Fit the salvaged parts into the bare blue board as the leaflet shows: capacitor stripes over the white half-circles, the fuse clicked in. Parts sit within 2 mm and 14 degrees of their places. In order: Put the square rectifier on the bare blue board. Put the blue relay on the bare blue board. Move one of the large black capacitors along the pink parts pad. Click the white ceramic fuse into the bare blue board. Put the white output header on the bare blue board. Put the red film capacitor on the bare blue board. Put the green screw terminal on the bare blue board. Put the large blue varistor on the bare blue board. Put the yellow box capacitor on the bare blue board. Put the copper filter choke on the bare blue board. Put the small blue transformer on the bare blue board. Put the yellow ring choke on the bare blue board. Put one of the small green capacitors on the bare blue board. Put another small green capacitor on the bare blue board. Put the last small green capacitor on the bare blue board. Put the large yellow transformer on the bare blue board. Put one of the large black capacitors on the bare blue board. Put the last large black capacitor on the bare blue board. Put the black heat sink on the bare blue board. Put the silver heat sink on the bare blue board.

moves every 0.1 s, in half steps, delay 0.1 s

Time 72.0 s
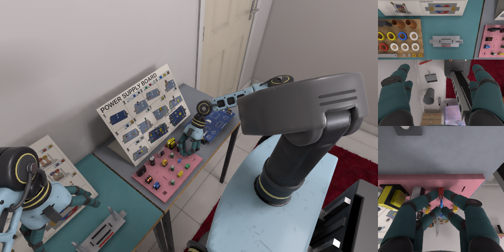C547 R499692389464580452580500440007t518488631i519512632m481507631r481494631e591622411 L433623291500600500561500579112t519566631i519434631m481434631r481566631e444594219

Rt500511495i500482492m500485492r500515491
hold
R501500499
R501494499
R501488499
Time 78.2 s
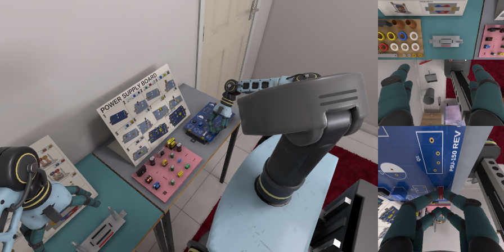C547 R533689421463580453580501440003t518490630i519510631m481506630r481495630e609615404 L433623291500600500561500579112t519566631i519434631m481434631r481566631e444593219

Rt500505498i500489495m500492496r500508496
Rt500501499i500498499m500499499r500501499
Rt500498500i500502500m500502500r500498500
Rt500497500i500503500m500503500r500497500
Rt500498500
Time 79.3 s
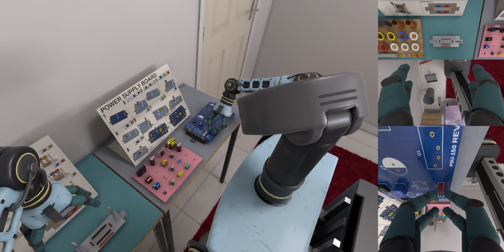C547 R533686420463580453580501440011t518486631i519514631m481513631r481487631e610614404 L433623291500600500561500579112t519566631i519434631m481434631r481566631e444593219

R445472414503500497500
R432486399504500496500
R427496387504500496500
R424500384504500496500
R424500381504500496500
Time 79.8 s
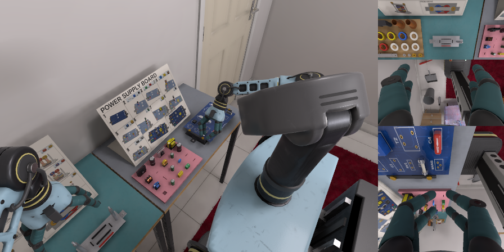C547 R522681404465582455580501439017t518483631i519517631m481517631r481483631e610614404 L433623291500600500561500579112t519566631i519434631m481434631r481566631e444593219

R425502386504500496500
R431502391504500496500
R436506403504500499500e432520524
R448512417504500499500
R459518434
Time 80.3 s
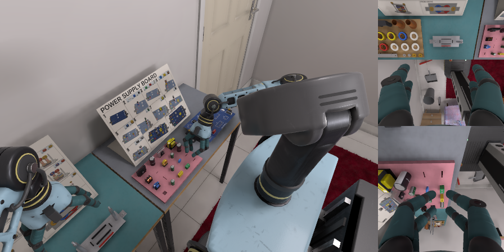C547 R506681381468585458580500440017t518483631i519517631m481517631r481483631e598619409 L433623291500600500561500579112t519566631i519434631m481434631r481566631e444593219

R472526454
R485528473500500500500
hold
R499510496
hold
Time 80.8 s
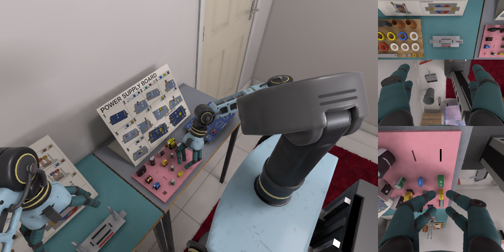C547 R500685371469586459580500440017t518483631i519517631m481517631r481483631e589622412 L433623291500600500561500579112t519566631i519434631m481434631r481566631e444593219

hold
hold
R501516499
R503530500
R503536500500498500500
R503534500
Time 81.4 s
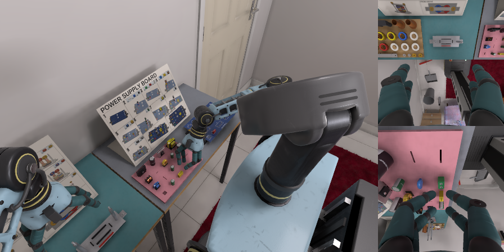C547 R500688371469586459580500440017t518483631i519517631m481517631r481483631e589623411 L433623291500600500561500579112t519566631i519434631m481434631r481566631e444593219

R501526499
R501518499
hold
hold
hold
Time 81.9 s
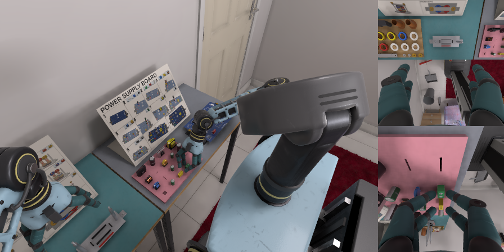C547 R500693371469586458580500440017t518483631i519517631m481517631r481483631e588625411 L433623291500600500561500579112t519566631i519434631m481434631r481566631e444593219

Rt501506500i500495500m500494500r500506500
hold
Rt500506500i500495500r500506500
Rt500502499i500497499m500497499r500503499
Rt500505497i500491496m500493496r500507496
Rt500509495i500485493m500488494r500512494
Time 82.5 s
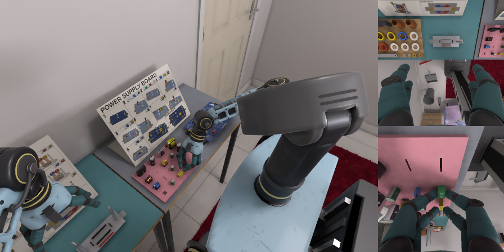C547 R500693372469586459580500440010t519488632i519514632m481511631r481489631e588625411 L433623291500600500561500579112t519566631i519434631m481434631r481566631e444593219

R501500499t500510496i500484493m500488494r500512494
R501494499t500510496
R501488499m500491496r500509496
R501482499
R501482499
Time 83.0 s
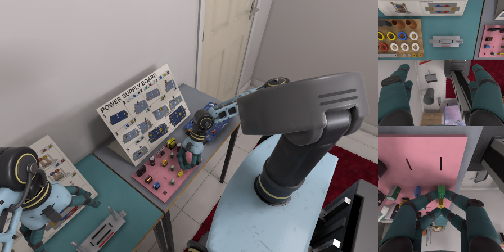C547 R500692372469586459580500440008t519489630i519513631m481506628r481494628e588624411 L433623291500600500561500579112t519566631i519434631m481434631r481566631e444593219

Ri500484493
hold
hold
hold
R501486499
R504470501
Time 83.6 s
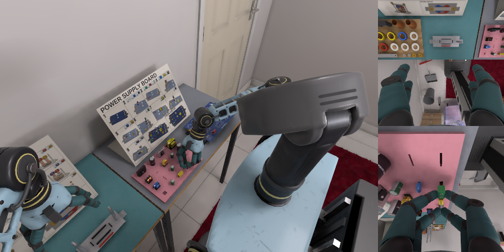C547 R500689371469586459580500440008t519489630i519513631m481506628r481494629e589624411 L433623291500600500561500579112t519566631i519434631m481434631r481566631e444593219

R512454516
R525450534
R540460559
R552474580499498499500
R562488596
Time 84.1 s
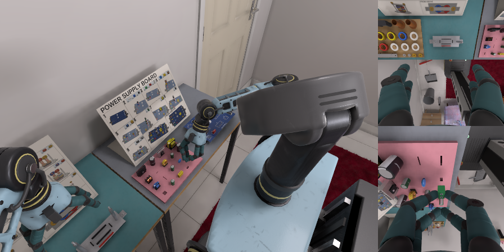C547 R503681376469586459580500440008t519489630i519513631m481506628r481494629e594620411 L433623291500600500561500579112t519566631i519434631m481434631r481566631e444593219

R568496601
R570500604500500497500
R569502603499500496500
R564508594
R557514584
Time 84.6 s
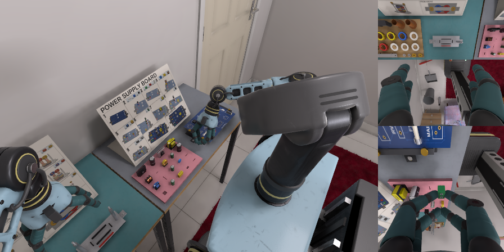C547 R517679397470586458580499441008t519489630i519513631m481506628r481494629e606615406 L433623291500600500561500579112t519566631i519434631m481434631r481566631e444593219

R547526569
R536536551
R522540531
R512538516501500499500
R506526506
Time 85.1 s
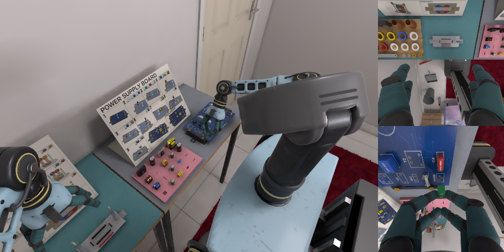C547 R526684411471586457581498441008t519489630i519513631m481506628r481494629e608614405 L433623291500600500561500579112t519566631i519434631m481434631r481566631e444593219

hold
hold
hold
hold
hold
R499504499500498497500
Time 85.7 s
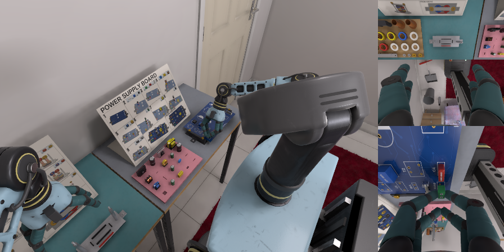C547 R527687412472586458581497441008t519489630i519513631m481506628r481494629e608615405 L433623291500600500561500579112t519566631i519434631m481434631r481566631e444593219

R499506499
R499510499
R501510499
R501510499
R501508499
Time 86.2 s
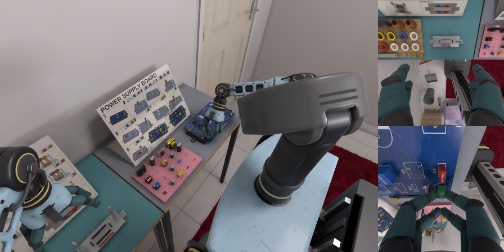C547 R526689412473586457581496442008t519489630i519513631m481506628r481494629e607616406 L433623291500600500561500579112t519566631i519434631m481434631r481566631e444593219

hold
hold
hold
Rt500507498i500488495m500493497r500507497
Rt500502499i500496498m500498499r500502499
Rt500499500i500501500m500501500r500499500
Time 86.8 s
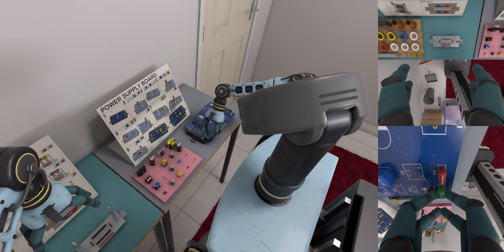C547 R526689412473586457581496442008t519489631i519513631m481506629r481494629e606616406 L433623291500600500561500579112t519566631i519434631m481434631r481566631e444593219

Rt500497500i500503500m500503500r500497500
hold
hold
R501498499i500499500m500503501r500497501
R499484496t500499500i500499500m500505501r500495501
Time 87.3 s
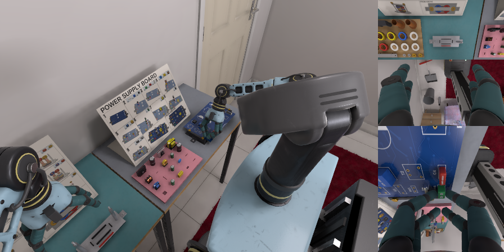C547 R526689412473586457581496441014t519486631i519516631m481509629r481491629e606616406 L433623291500600500561500579112t519566631i519434631m481434631r481566631e444593219

R494466491i500500501m500504502r500496502
R476456476t500503499i500495498m500498500r500502500
R457456455503500500500t500499500i500499500m500503501r500497501
R435470432504500499500t500504499i500494498m500497499r500504499
R418484415507502499500t500499501i500501501m500502501r500498501
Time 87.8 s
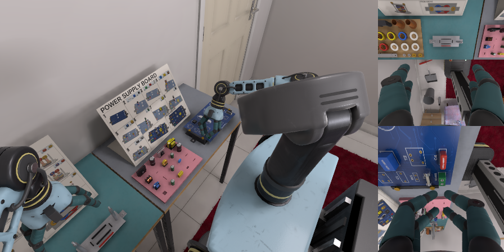C547 R523683409473587458581497441010t519486630i519513630m481511630r481489630e607615406 L433623291500600500561500579112t519566631i519434631m481434631r481566631e444593219

R407494407509502497500t500502499i500496499m500496499r500504499e435516527
R403498402510502499500t500499501i500502501m500502501r500497501
R407500407
R415502412508502500500r500497501
R428506425
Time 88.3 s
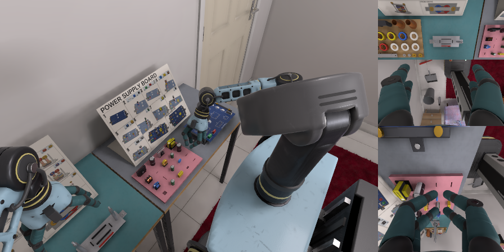C547 R504681391475589463580498441009t519486631i519512631m481512630r481488630e593619411 L433623291500600500561500579112t519566631i519434631m481434631r481566631e444594219

R440510435
R457518453503500500500
R471522467
R486518483
R494512491
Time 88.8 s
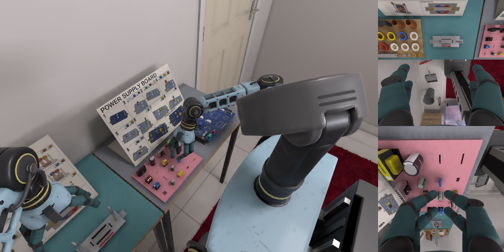C547 R492683379475591466580500440011t519486631i519513631m481513631r481487631e580623413 L433623291500600500561500579112t519566631i519434631m481434631r481566631e444594219

R500506497
hold
hold
R501516501
R501528501
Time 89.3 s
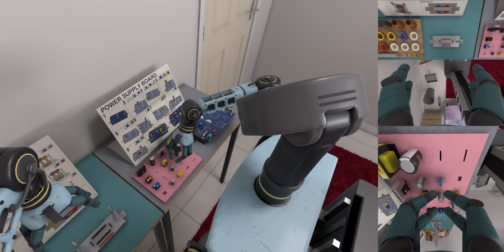C547 R491685378475591466580500440011t519486631i519513631m481513631r481487631e578624413 L433623291500600500561500579112t519566631i519434631m481434631r481566631e444594219

R503536500
R503534500
R503526500
R501518499
hold
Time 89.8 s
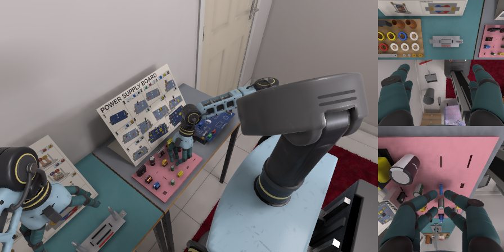C547 R491691378475591466580500440011t519486631i519513631m481513631r481487631e578626413 L433623291500600500561500579112t519566631i519434631m481434631r481566631e444594219

hold
hold
Rt500506500i500495500m500496500r500505500
hold
Rt500506500i500495500m500496500
Rt500502500i500499500m500496500r500505500
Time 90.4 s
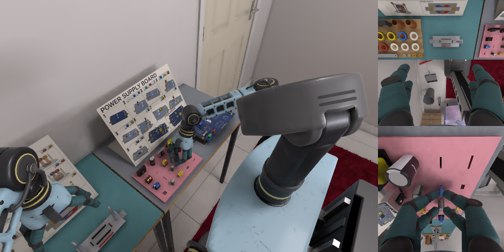C547 R491692378475591466580500440004t519490632i519511631m481511631r481490631e578626413 L433623291500600500561500579112t519566631i519434631m481434631r481566631e444594219

Rt500500499m500496500r500505500
Rt500500499i500500499m500496500
Rt500505499i500495498m500498499r500503499
Rt500509497i500489496m500492496r500508496
Rt500512495i500483492m500486492r500514492
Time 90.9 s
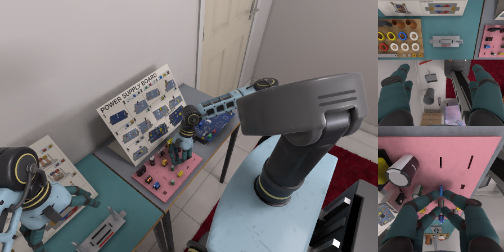C547 R491692378475591466580500440003t519491631i519511631m481508631r481494631e578626413 L433623291500600500561500579112t519566631i519434631m481434631r481566631e444594219

Rt500511494i500482491m500485492r500514491
Rt500511495
R500496500i500482492r500514493
R500490500
R501484499
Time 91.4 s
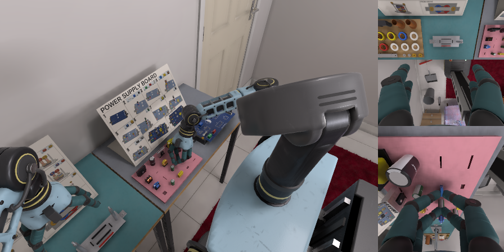C547 R491691378475591466580500440000t519493631i519510631m481506630r481495630e578626413 L433623291500600500561500579112t519566631i519434631m481434631r481566631e444594219

R501482499
R501486499
hold
hold
R503500500
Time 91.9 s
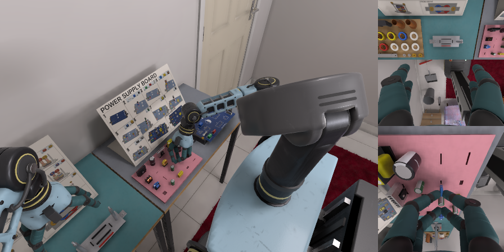C547 R491688378475591466580500440000t519493631i519509631m481506630r481495630e578625413 L433623291500600500561500579112t519566631i519434631m481434631r481566631e444594219

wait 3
R500486500
R503468503
R511454517
R523450536
R539460560
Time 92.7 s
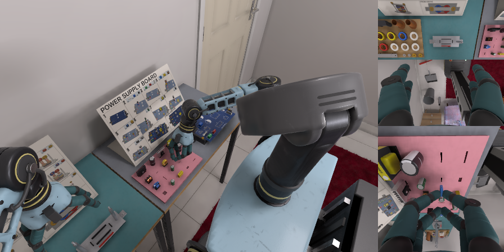C547 R491684379475591466580500440000t519493631i519509631m481506630r481495630e579623413 L433623291500600500561500579112t519566631i519434631m481434631r481566631e444594219

R551474581
R561488597499500499500
R565498604
R565500607
R563502606
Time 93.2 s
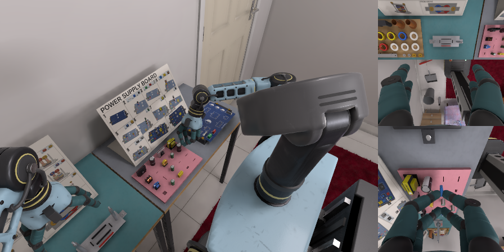C547 R501678395475591466580499440000t519493631i519509631m481506630r481495630e591619412 L433623291500600500561500579112t519566631i519434631m481434631r481566631e444594219

R561506597
R555514589
R544526571
R533536551
R521540530
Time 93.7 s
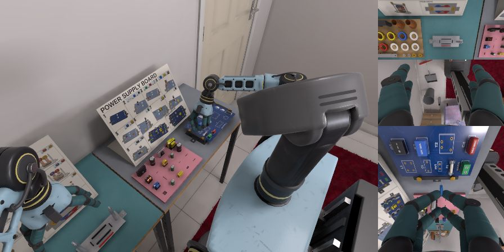C547 R513680416475590465580499440000t519493631i519509631m481506630r481495630e598617410 L433623291500600500561500579112t519566631i519434631m481434631r481566631e444594219

R512538516
R506526506
R503514500500500500500
hold
hold
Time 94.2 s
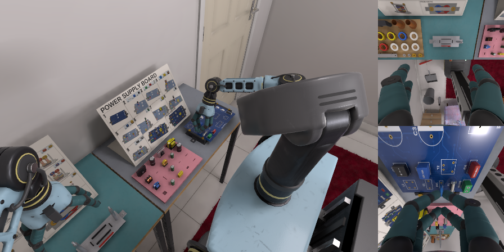C547 R516686420475591465580499440000t519493631i519509631m481506630r481495630e598619410 L433623291500600500561500579112t519566631i519434631m481434631r481566631e444594219

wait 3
R500502500
R500504500501500499500e493490504
R500508500e494492503
R501510499
R500510497
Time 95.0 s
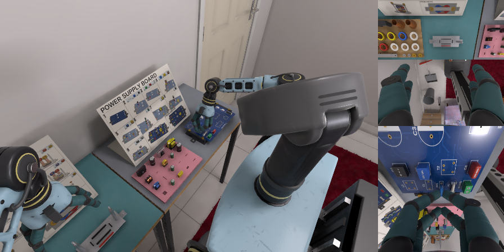C547 R516687420476591466580499440000t519493631i519509631m481506630r481495630e597618410 L433623291500600500561500579112t519566631i519434631m481434631r481566631e444594219

R500510497
hold
hold
hold
Rt500508497i500486494m500490495r500511495
